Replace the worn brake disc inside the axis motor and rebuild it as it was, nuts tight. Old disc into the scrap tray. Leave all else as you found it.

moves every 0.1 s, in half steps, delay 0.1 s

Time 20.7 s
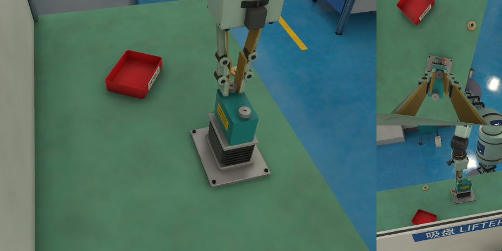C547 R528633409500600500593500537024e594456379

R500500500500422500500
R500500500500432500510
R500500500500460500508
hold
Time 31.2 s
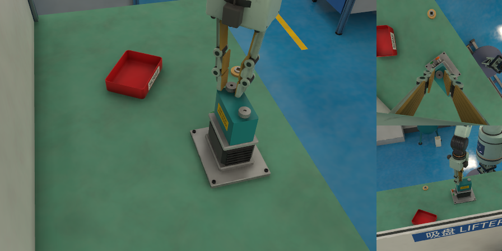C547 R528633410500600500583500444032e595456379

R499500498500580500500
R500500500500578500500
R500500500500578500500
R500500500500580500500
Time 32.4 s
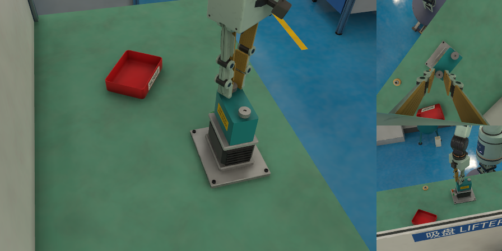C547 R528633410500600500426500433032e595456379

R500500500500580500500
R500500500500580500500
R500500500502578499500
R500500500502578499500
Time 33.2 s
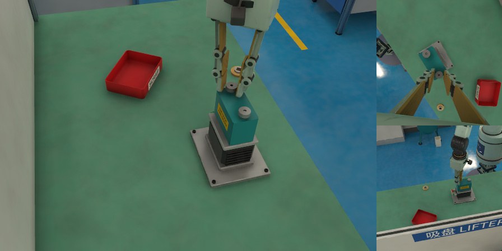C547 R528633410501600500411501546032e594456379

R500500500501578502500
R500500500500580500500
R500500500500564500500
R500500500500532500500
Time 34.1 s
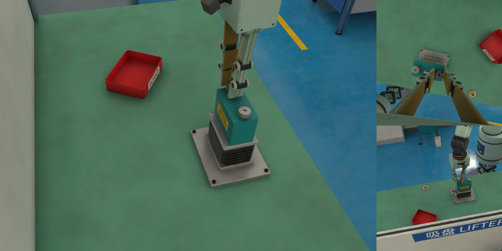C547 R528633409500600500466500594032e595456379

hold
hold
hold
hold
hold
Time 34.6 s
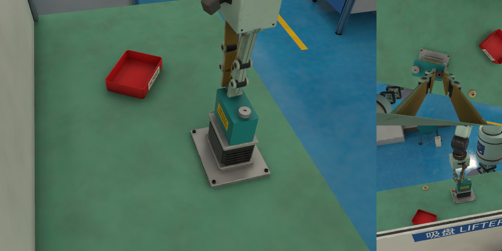C547 R528633409500600500466500594024e595456378

R500500500500484500493
R500500500500452500504
R500500500500430500500
R500500500500422500500
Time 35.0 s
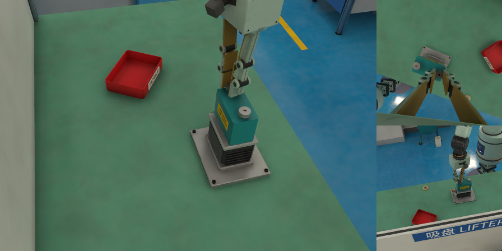C547 R528633409500600500445500583024e595456378

R500500500500420500500
R500500500500420500500
R500500500500422500500
R500500500500422500500
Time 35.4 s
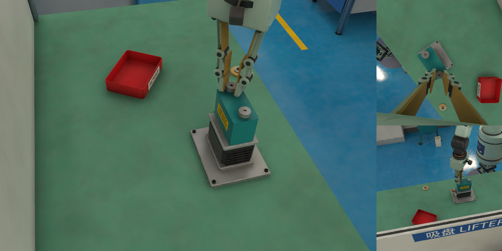C547 R528633409500600500407500538024e595456378

R498500501499420498500
R498500501499420498500
R500500500500420500500
R500500500501420502500
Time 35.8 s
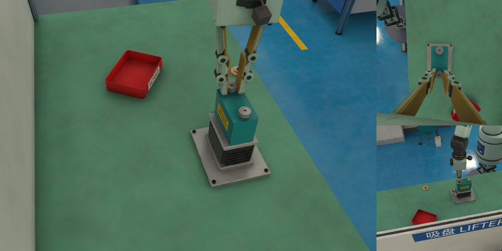C547 R528633409501600499402500478024e594456379

R498500501500420500500
R498500501500422500500
R498500501500422500500
R500500500501420502500
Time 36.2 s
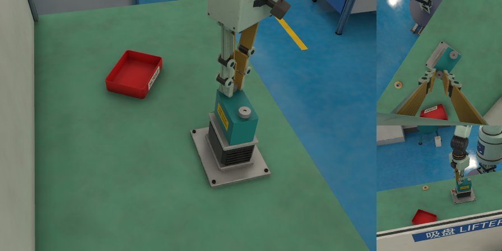C547 R528633409500600500432500427024e595456379

R500500500500420500500
R500500500500422500500
R498500501500422500500
R500500500500420500500
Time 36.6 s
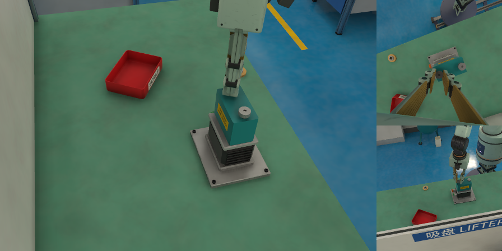C547 R528633409500600500485500401024e595456379

R500500500500420500500
R500500500500420500500
R500500500500420500500
R500500500500422500500
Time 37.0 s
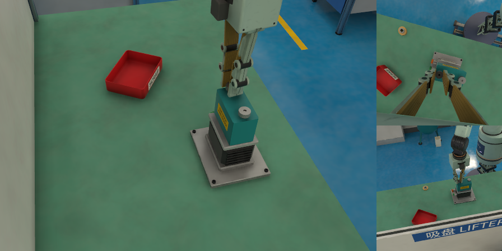C547 R528632409500600500545500411024e595456379

R500500500500422500500
R500500500500420500500
R500500500500420500500
R500500500500422500500
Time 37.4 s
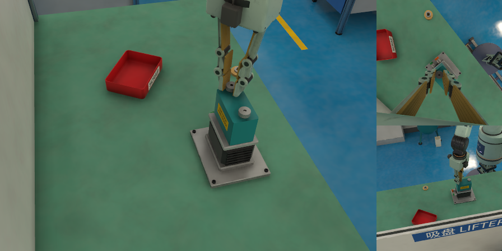C547 R528632409500600500588500452024e595456379

R500500500500422500500
R500500500500420500500
R500500500500420500500
R500500500500420500500
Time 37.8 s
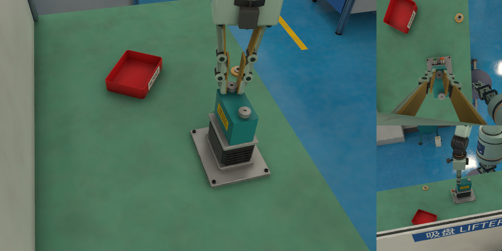C547 R528632409500600500600500510024e595456379

R500500500500422500500
R500500500500422500500
R500500500500420500500
R500500500500432500510
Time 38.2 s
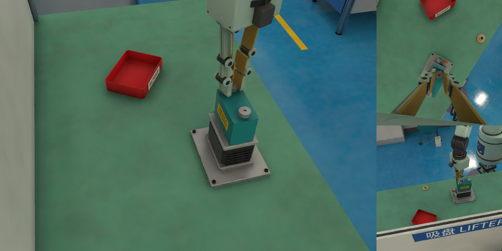C547 R528632409500600500577500564024e595456379

R500500500500464500508
hold
hold
R500500500500514500500
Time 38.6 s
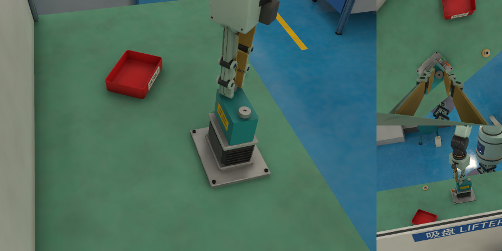C547 R528632409500600500559500581032e595456379

R500500500500544500500
R500500500500570500500
R500500500500580500500
R500500500500580500500
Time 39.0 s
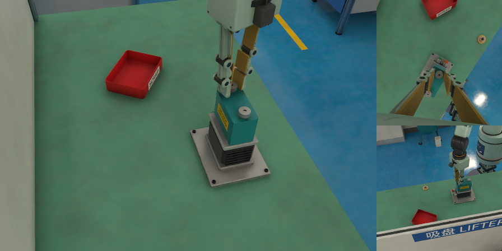C547 R528632409500600500584500554032e595456379

R500500500500578500500
R500500500500578500500
R500500500500580500500
R500500500500580500500
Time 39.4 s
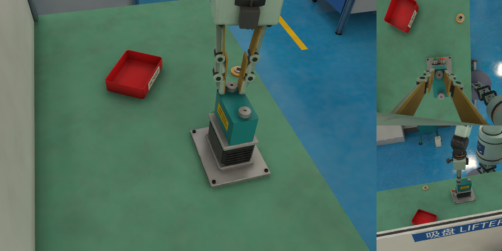C547 R528632410500600500600500496032e595456379

R500500500502578499500
R500500500502578499500
R499500498500580500500
R500500500500580500500
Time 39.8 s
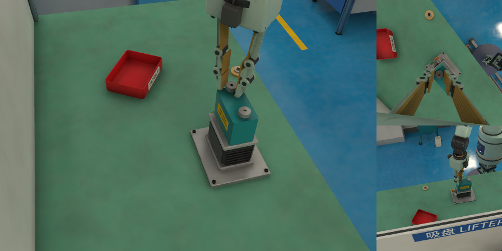C547 R528632409500600500580500440032e595456378

R500500500500580500500
R500500500500578500500
R500500500500578500500
R500500500500580500500
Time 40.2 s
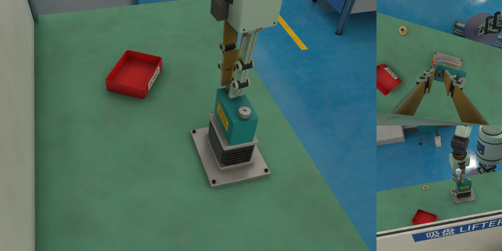C547 R528632409500600500532500405032e595456378

R500500500500580500500
R500500500500578500500
R500500500500578500500
R500500500500580500500
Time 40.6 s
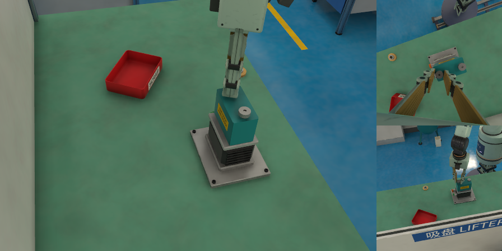C547 R528632409500600500473500404032e595456379

R500500500500580500500
R500500500500578500500
R500500500500580500500
R500500500500580500500
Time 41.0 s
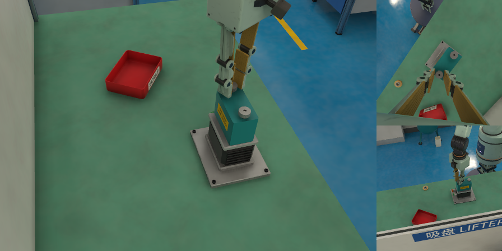C547 R528632409500600500423500436032e595456379

R500500500500578500500
R500500500500578500500
R500500500500580500500
R500500500500580500500
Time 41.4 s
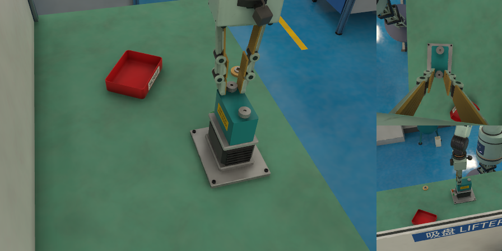C547 R528632409500600500400500492032e595456379

R500500500500578500500
R500500500500578500500
R500500500500580500500
R500500500502580499500
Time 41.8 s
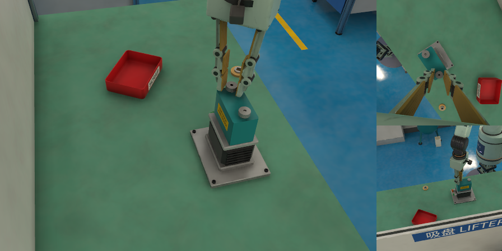C547 R528632409500600500413500550032e595456379

R500500500502580499500
R499500498500578500500
R500500500501568502500
R500500500501540502500
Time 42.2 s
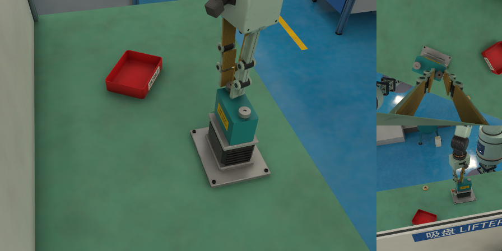C547 R528632409500600500456500590032e594456379

R500500500500512500500
hold
hold
R500500500500498500487
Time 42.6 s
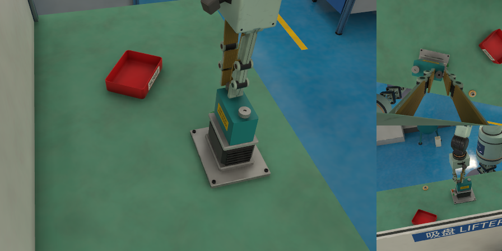C547 R528632410500600500466500594032e595456379

hold
R500500500500500500500
hold
R500500500500490500500
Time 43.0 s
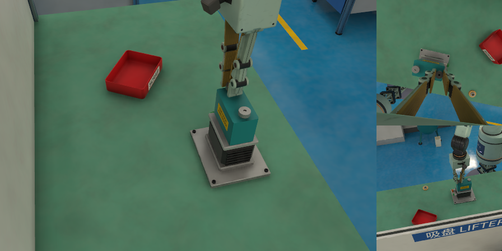C547 R528632409500600500466500594024e595456379

R500500500500460500493
R500500500500432500504
R500500500500422500500
R500500500500422500500
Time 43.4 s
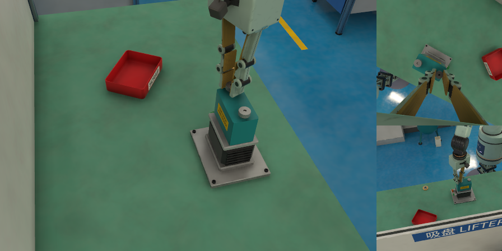C547 R528632409500600500435500576024e595456378

R500500500500420500500
R500500500500420500500
R500500500500422500500
R500500500500420500500
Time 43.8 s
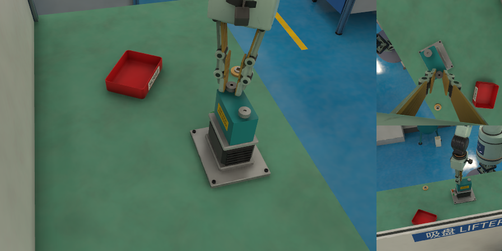C547 R528632409500600500404500526024e595456378

R500500500500420500500
R500500500499420498500
R500500500499422498500
R500500500500422500500
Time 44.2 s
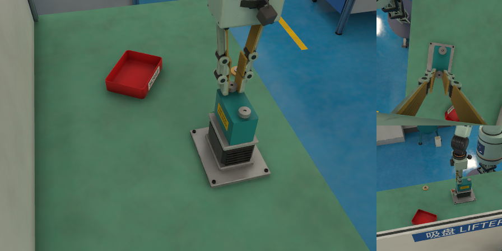C547 R528632409500600500406500467024e595456379

R500500500501420502500
R500500500500420500500
R498500501500422500500
R500500500500420500500
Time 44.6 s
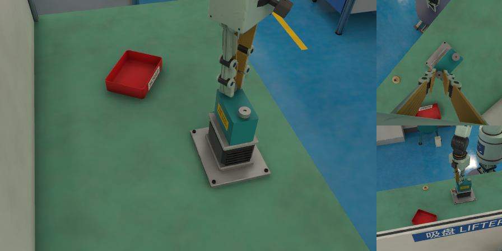C547 R528632409500600500441500419024e595456379

R500500500500420500500
R500500500500420500500
R500500500500422500500
R500500500500420500500
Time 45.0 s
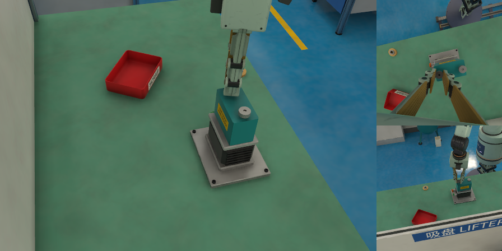C547 R528632409500600500498500400024e595456379

R500500500500420500500
R500500500500422500500
R500500500500422500500
R500500500500420500500
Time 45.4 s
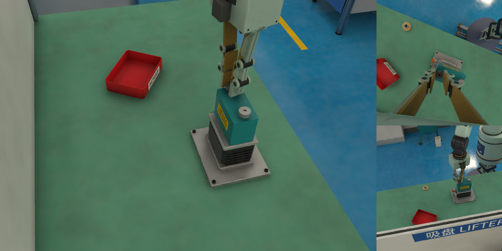C547 R528632409500600500555500416024e595456379

R500500500500420500500
R500500500500420500500
R500500500500420500500
R500500500500422500500
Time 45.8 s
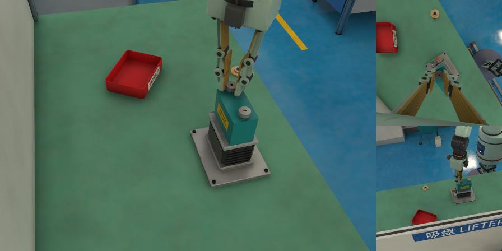C547 R528632409500600500593500463024e595455378

R500500500500422500500
R500500500500420500500
R500500500499420498500
R500500500500422500500
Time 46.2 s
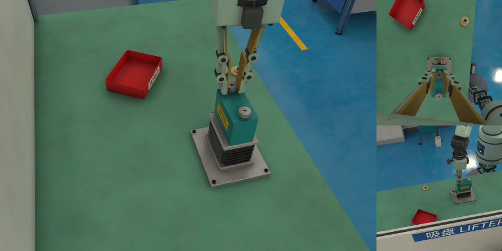C547 R528632409500600500598500522024e595455378

R498498501500420500500
R500498500500420500500
R500498500500428500500
R500496500500458500500
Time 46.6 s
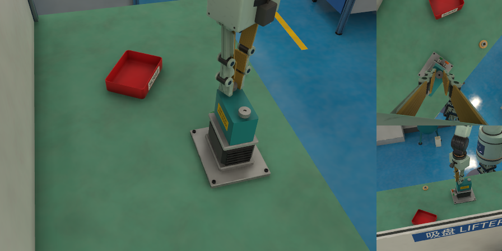C547 R528632410500600500568500573024e595455378

R500494500
hold
hold
R500500500500502500500
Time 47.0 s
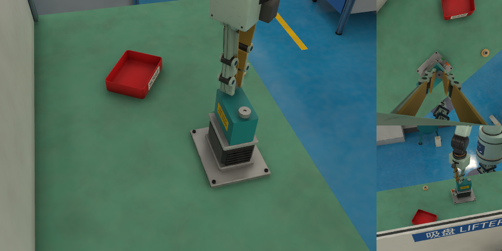C547 R528631410500600500559500580024e595455378

R500492500500512500500
R500484500500524500500
R499472498500536500500
R496466498500546500500
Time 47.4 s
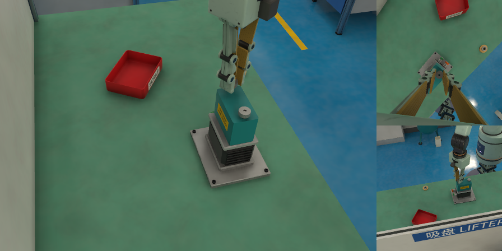C547 R528629409500600500569500572024e596454378

R485460494500554500500
R473460488500558500500
R458470479499562498500
R446484476499566498500
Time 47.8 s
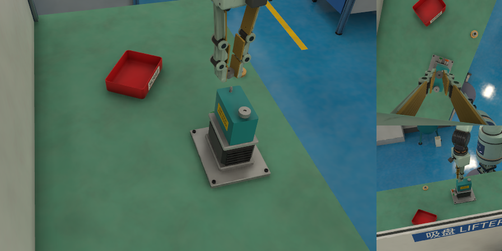C547 R524621407500600500593500538024e599451375

R439504474500568500500
R438520472500570503500
R442534474500570503500
R449544476500568503500
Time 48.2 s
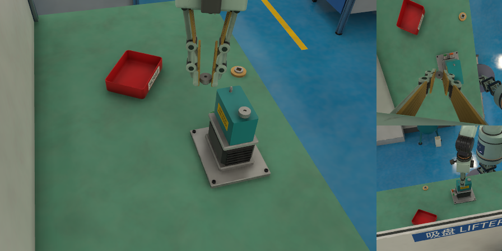C547 R511622402501600500599499486024e592456372

R454554480500570503500
R461558482501570504500
R468564484501568504500
R475564487501568504500
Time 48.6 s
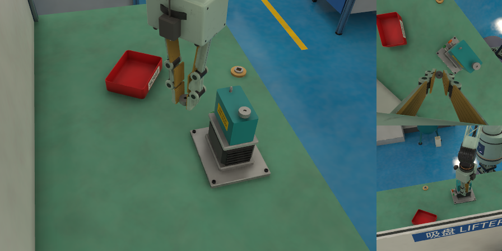C547 R501634397502600500579499438024e581465372

R478568492500570503500
R481570492500570503500
R485572494501570502500
R489570493501570502500
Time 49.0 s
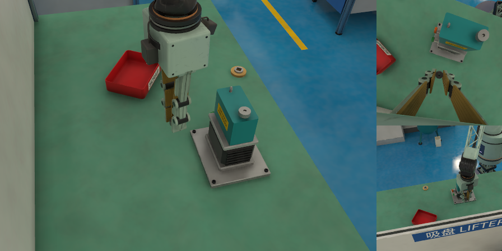C547 R497649395501600500537499407024e571474373

R492570496501570502500
R493570498500568503500
R496568498500564503500
R499562498501558502500
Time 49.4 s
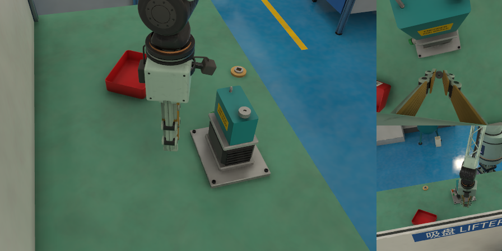C547 R495664394501600500485500401024e563484374

R499552498501538502500
R500544500501518502500
R500530500
R500518500
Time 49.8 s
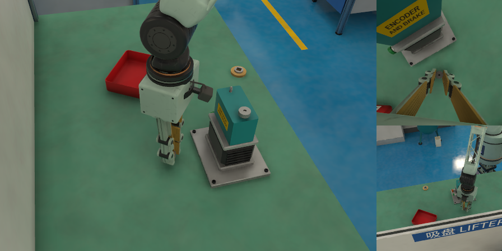C547 R495675394500600500462500408024e557492375

R500508500
hold
hold
R500502500500500500514
hold
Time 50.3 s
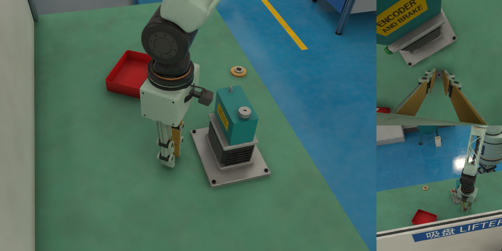C547 R495677394500600500462500408024e556493376

hold
hold
R501498502500506500500
R500496500500518500500
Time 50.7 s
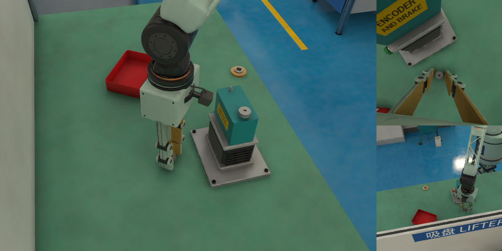C547 R495677394500600500462500408038e556493376

R500492500500534500500
R500488500500550500500
R500486500500562500500
R500486500500566500500
